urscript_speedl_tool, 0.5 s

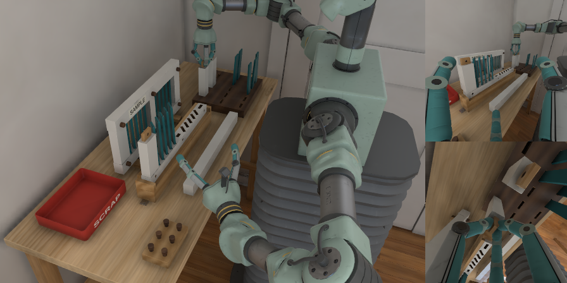R -19 696 1419, 0 100 0, 93 0 -36, 4, tips 0 -13 146, 5 6 144, -6 6 144. L 0 651 737, -31 -6 95, 83 -50 24, 142, tips 0 82 147, 71 -41 147, -71 -41 147. Base. Camera 847, 1 61 79, 100 -2 0

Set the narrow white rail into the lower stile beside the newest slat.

speedl(in_tool([-0.053, 0.010, -0.142, 0.00, 0.00, 0.00]), a=5) # right
rq_move(247) # right
set_thumb([0.000, 0.013, -0.011]) # right
set_index([-0.007, -0.011, -0.010]) # right
set_middle([0.008, -0.009, -0.010]) # right
speedl(in_tool([0.000, 0.000, 0.000, 0.00, 0.00, 0.00]), a=5) # left
rq_move(0) # left
set_thumb([0.000, 0.000, 0.000]) # left
set_index([0.000, 0.000, 0.000]) # left
set_middle([0.000, 0.000, 0.000]) # left
set_base([0.000, 0.000, 0.000])
